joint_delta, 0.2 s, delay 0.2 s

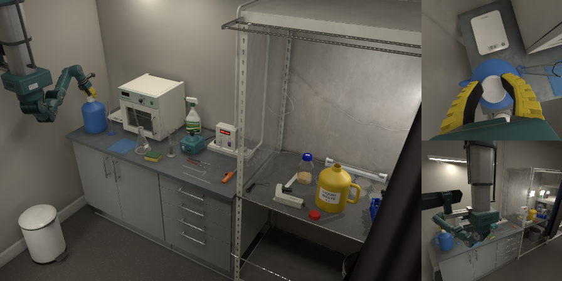R joints 58 43 46 19 -12 -89 31, 239 -586 261, -1 -38 -93, -100 1 1, 42. Torso joints 336. Base. Camera -1813 1051 1369, 47 -72 -51, -84 -54 -1

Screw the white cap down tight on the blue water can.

R500510505502499483514538 B500500500
